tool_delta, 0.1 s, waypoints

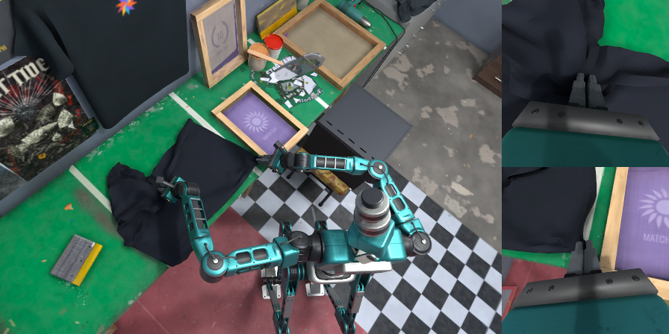R 214 1254 593, -68 67 30, 40 0 92, 6. L -192 1295 453, -57 77 29, 45 0 89, 9. Camera 1319, 12 91 40, 99 -14 0

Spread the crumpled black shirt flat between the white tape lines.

R500500500499500500499 L501500500500500501529
